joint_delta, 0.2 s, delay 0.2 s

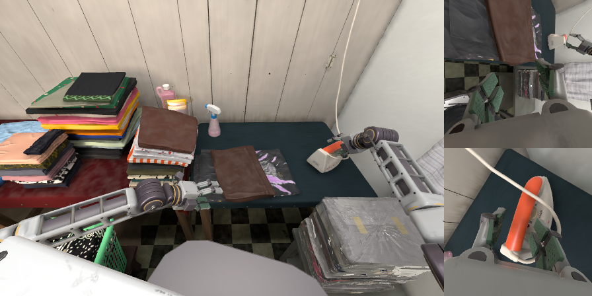R joints 49 29 -33 56 -132 54 55, 841 -353 871, 62 15 -77, -57 -59 -57, 58. L joints -16 63 -20 134 -135 33 90, 432 153 867, 53 -58 -62, 41 -46 79, 75. Torso joints 370. Camera 105 21 1458, 69 19 -70, 26 -97 0

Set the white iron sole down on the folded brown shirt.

R534455489396503457456462 L499500500500500500500500
